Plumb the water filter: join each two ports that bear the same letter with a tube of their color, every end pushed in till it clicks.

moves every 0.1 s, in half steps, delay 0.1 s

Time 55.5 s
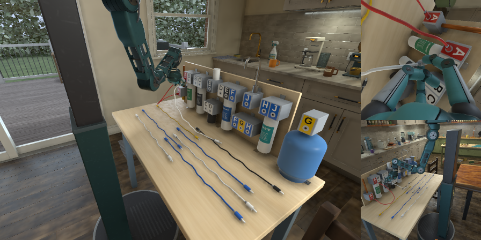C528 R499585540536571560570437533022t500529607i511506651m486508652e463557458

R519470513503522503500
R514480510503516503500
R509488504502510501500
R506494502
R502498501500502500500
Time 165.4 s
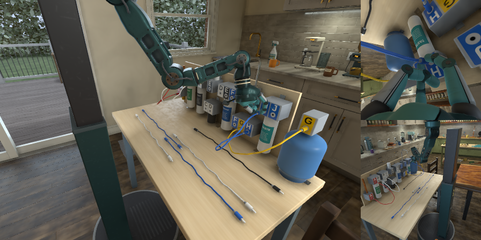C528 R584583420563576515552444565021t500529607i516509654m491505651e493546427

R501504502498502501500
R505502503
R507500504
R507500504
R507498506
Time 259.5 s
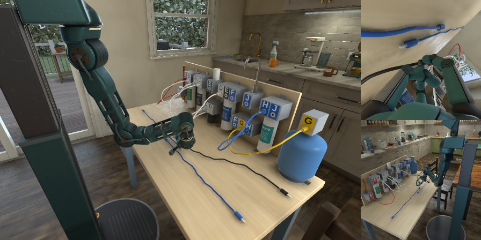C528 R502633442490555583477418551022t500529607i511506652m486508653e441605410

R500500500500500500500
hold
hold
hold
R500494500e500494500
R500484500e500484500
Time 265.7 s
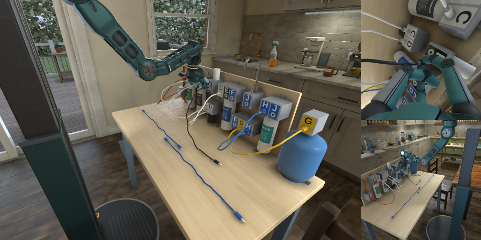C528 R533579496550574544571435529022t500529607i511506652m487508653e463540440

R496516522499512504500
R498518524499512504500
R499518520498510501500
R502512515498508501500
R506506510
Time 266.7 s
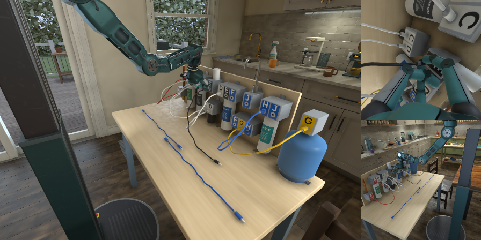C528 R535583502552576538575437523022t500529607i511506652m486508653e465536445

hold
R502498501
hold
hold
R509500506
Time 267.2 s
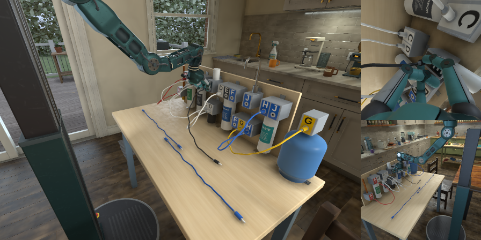C528 R535583502552576538575438523022t500529607i511506652m486508653e466536446

R516500510
R522500512
R522500512
R527498515
R529498516
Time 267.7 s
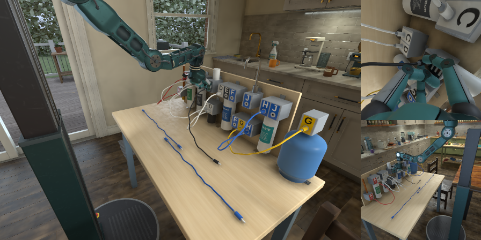C528 R538583504551577538575438523021t500529607i511506651m487508652e469532448

R526498513
R524496512
R521498514
hold
R505518505
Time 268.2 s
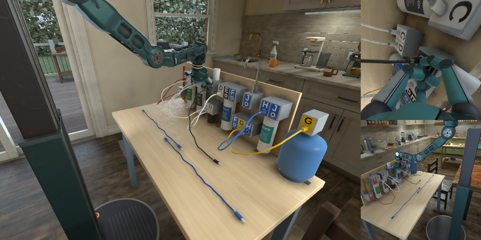C528 R541581505553576539574437523014t500529607i505503648m491505650e470530449

hold
R508518502
R508516502
hold
R505516503
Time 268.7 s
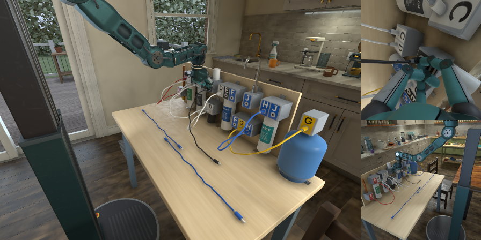C528 R541581505553575539574436523014t500529607i505503648m491505650e471530449

R499516502
R493514496
R486514492
R480514489
R480514491
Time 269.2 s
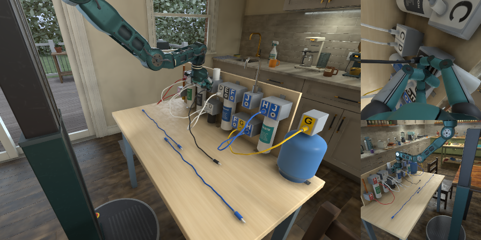C528 R540581505554575539574436522013t500529607i506503648m492505650e469532448

hold
R489516495m514492491
hold
R492516498i505503501m498501499
Ri512507499m488507498
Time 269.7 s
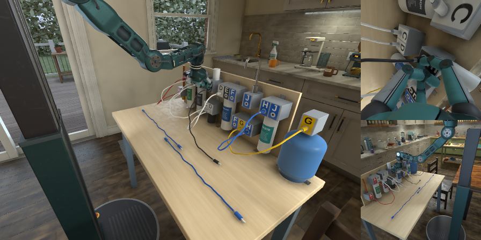C528 R539581504553575539574436522013t500529607i506503648m492505649e468533447

hold
Ri512507498m488507498
Ri507504503m493504502
Ri502501504m499500504
Ri498499505m503498505
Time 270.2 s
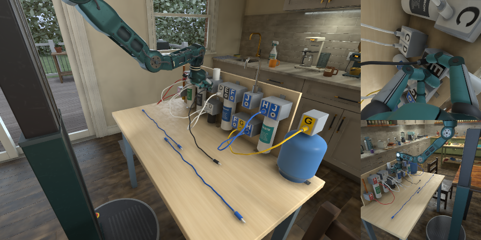C528 R538583504552576538575437523034t500529607i520512650m479512650e468533447

hold
hold
hold
hold
R501504498500492500500
R501508496500486500500
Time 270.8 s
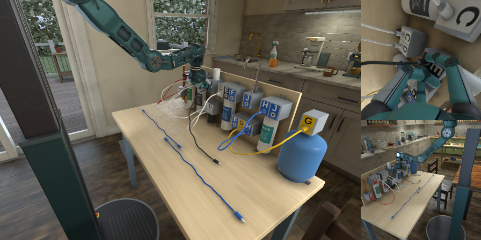C528 R538583504552576539575437523030t500529607i517510652m482510652e468533447

R501508496500484500500
R501506498500488500500
R501504498500492500500
hold
R500500500
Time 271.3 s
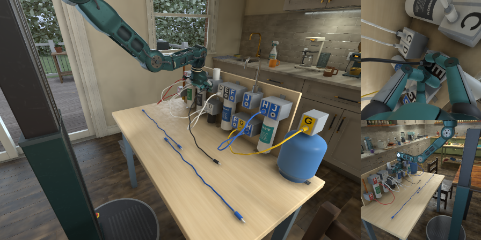C528 R538585503547576544572437531030t500529607i517510652m482510652e469533446

hold
hold
Ri482490493m518489493
Ri479488490m521488490
Ri479488489m520489490
Ri477487484m523487484
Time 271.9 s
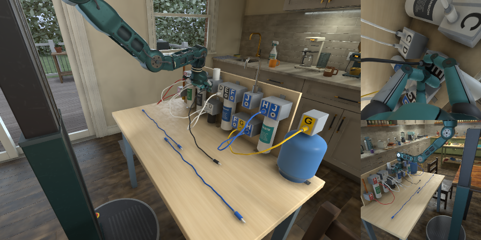C528 R538584503548576544572437531023t500529607i513508652m487507652e469533446

hold
hold
Ri477487484
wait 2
Ri487493491m511494492
Ri490494491m508496492
Ri494496493m504498494
Ri496498494m503498495
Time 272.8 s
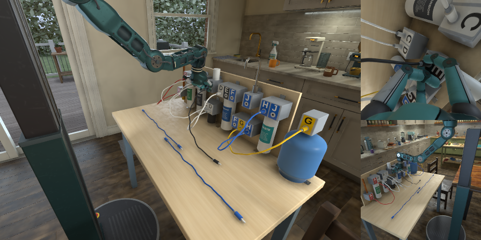C528 R538585504547576544572437531023t500529607i513508650m486508649e469533446

Ri498499496m501499497
Ri500500499m501500500
hold
Ri502501505m499501504
Ri500500505m499501505
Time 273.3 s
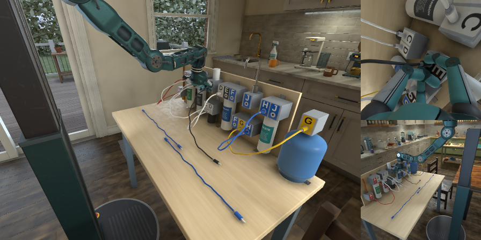C528 R538585503547576544572438531026t500529607i515509649m485509650e469533446

Ri499499505
Ri500500502
Ri500500499m501500499
R499494498i500500498
R493472488m501500498
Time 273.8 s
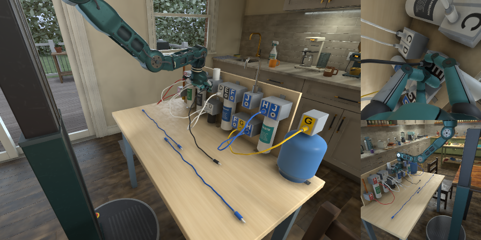C528 R538584503547576544572437531027t500529607i515509653m484509653e469533446

R488454474500504500500
R491458448503516497500
R495476426503528495500
R499492415502536494500
R504500414502540492500m500500501
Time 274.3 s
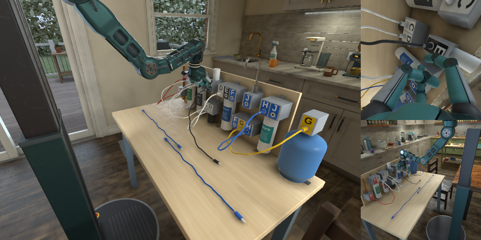C528 R537576489557574536574435518026t500529607i515509652m485509652e463541438

R504508414500540492500
R504512414500540494500
R501516416497540495500
R500524413497540495500
R496532414495538497500
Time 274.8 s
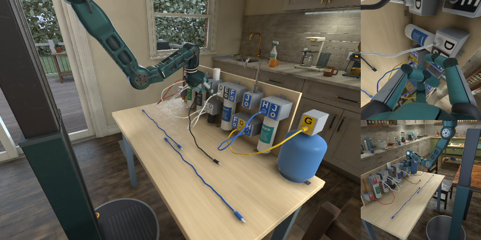C528 R538580466570571513572431492026t500529607i515509652m485509653e454548429

R492540413494538500500
R492542413491540502500
R492544413491540502500
R491544415493540502500
R491544415493538502500
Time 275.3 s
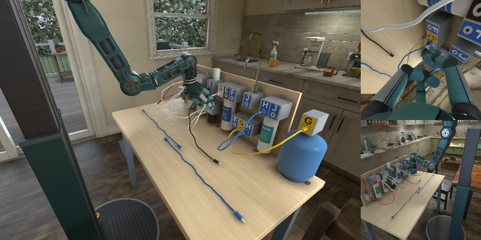C528 R536591443568571484566430472026t500529607i515509652m485509653e448552423

R495546416493538504500
R498550421495540505500
R503556433495540503500
R511560443495538503500
R516560457495536503500
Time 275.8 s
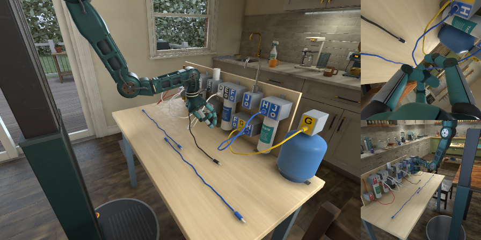C528 R535604423556572459555430454026t500529607i515509652m485509653e450552421

R517556465497532503500
R514546477497526503500
R513534483499518502500
R506518491500510500500
hold
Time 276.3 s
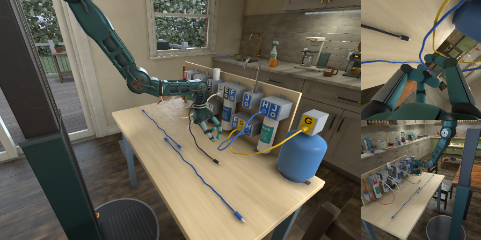C528 R539615416544572446546430445026t500529607i515509652m485509653e458548422

hold
hold
hold
R500510500e500508500
R500526500e500526500
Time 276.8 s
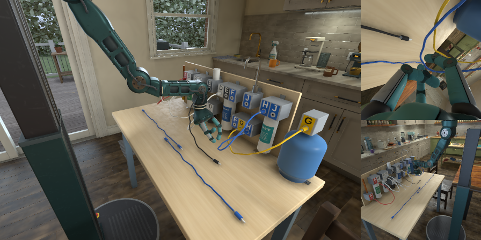C528 R539615416545572446546430445026t500529607i515509652m485509653e458548422

R500544500e502540501
R500552500e502544501
R500552500e502542501
R500546500e502542501
R500532500e498544499
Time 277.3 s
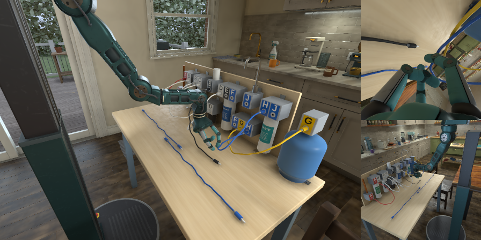C528 R538628416545572446546430445026t500529607i515509652m485509653e459559422

R500514500e498532499
hold
hold
hold
R500502500
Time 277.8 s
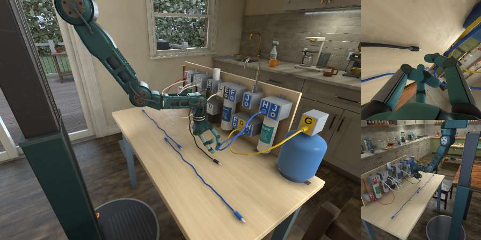C528 R538630416545572446546430445026t500529607i515509652m485509653e458563422

hold
hold
hold
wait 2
R503522495
R507542487
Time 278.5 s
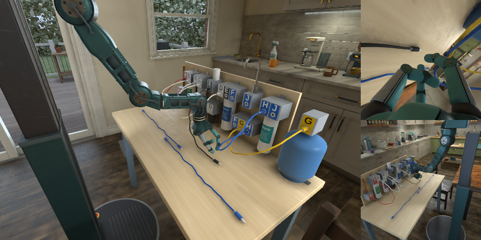C528 R539633416545572446546430445026t500529607i515509652m485509653e459562422

R510552486500498500500
R507550489
R505542495
R503532497
R501518498
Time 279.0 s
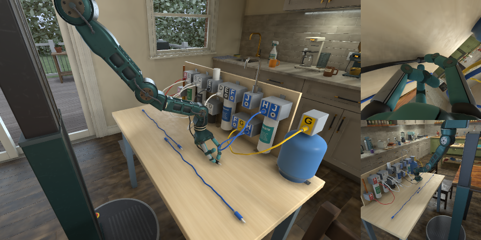C528 R541643414545572447546430445026t500529607i515509652m485509653e466558422

hold
hold
Rm500500499
hold
Rm499500499
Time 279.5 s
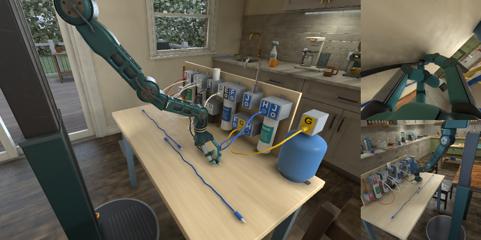C528 R540644413545572447546430445027t500529607i515509652m485509652e466558422

hold
R500502500i500500501
Rm500500501
hold
hold
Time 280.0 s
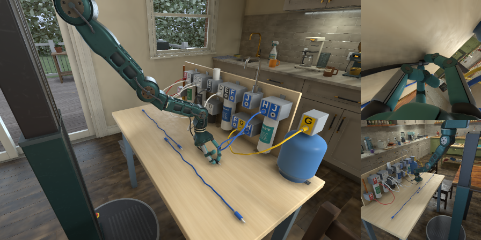C528 R540644413545572447546430445027t500529607i515509653m484509652e466558422

Ri500500501
Ri494496500m518490491
Ri480488489m523486485
Rm523487484
Rm523487483
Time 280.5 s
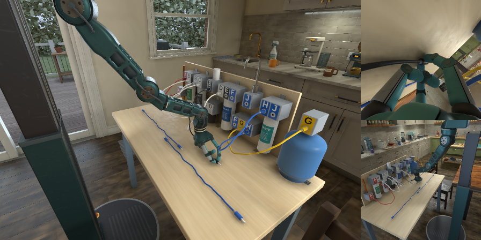C528 R541643414546571447546430445022t500529607i514508653m489506651e466558422

Rm523487483
hold
hold
hold
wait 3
R487484493
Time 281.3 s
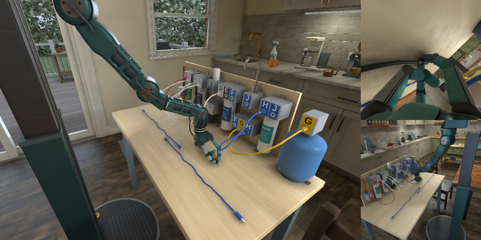C528 R541643414546571447546430445022t500529607i514508653m489506651e466558422

R474462489499498502500
R461448490500490500500
R451444498502482501500
R444444502502476501500
R445446504499474502500
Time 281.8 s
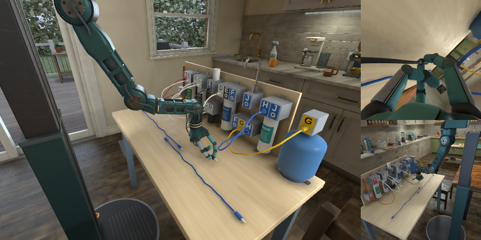C528 R531631412550573453553431450022t500529607i514508653m489506651e447568418

R453458504499478502500
R468468504500482500500
R483482502
hold
hold
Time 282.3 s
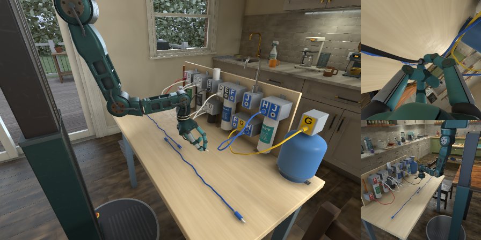C528 R523624413556573460559432457022t500529607i514508653m489506651e437571415

hold
R500500500
hold
R500496500
R500482500e500482500
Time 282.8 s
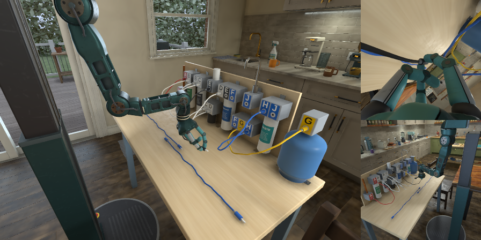C528 R523624413555573460559432457022t500529607i514508653m489506651e437571416

R500464500e500464500
R500452500e500454500
R500448500e500456500
R500448500e500456500
R500458500e500456500
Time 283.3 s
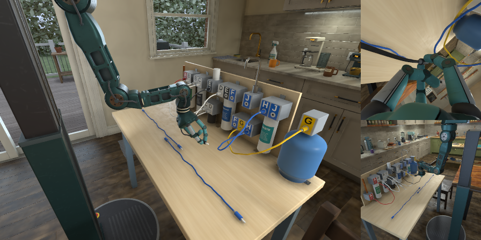C528 R523611413556573460559432457022t500529607i514508653m489506651e437561416

R500476500e500462500
hold
hold
hold
hold
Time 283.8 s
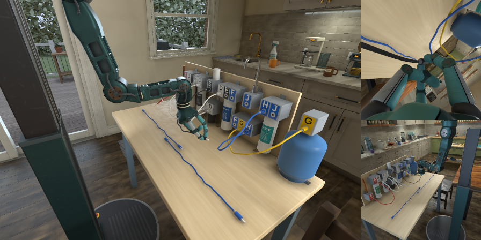C528 R523610413555573460559432457022t500529607i514508653m489506651e437556416

hold
R507494514500490500500
R513488528500480500500
R520482542500470500500
R522478549499466502500
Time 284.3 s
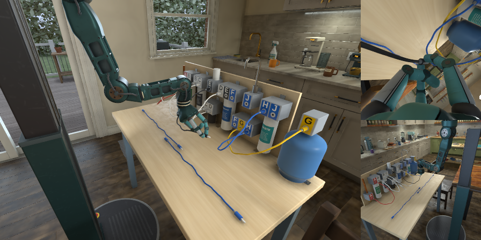C528 R526608418560573467564432464022t500529607i514508653m489506651e438556416

R525476554499464502500
R527476555502464501500
R528478553502462501500
R528474553500462500500
R527472555499462502500
